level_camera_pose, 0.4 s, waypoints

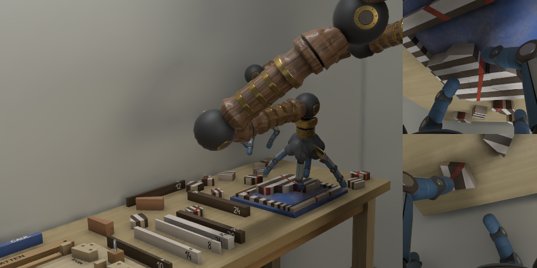R 208 484 2035, 3 100 9, -95 0 32, 67, tips 0 -44 179, 146 0 158, 0 43 179, -146 0 157. L 328 534 1699, 3 95 30, -39 29 -87, 52, tips 0 36 179, 132 0 168, 0 -36 179, -131 0 169. Base. Camera 590, -1 21 98, 100 4 0
R552621759503600509405500532067t500500500i500500500m500500500r500500500 L582634675503595530461529413052t500500500i500500500m500500500r500500500 B500500500

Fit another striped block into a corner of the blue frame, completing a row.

Ri499500501r501500501 L569624675503595530461529413070t500509500i513500490m500491500r486500489
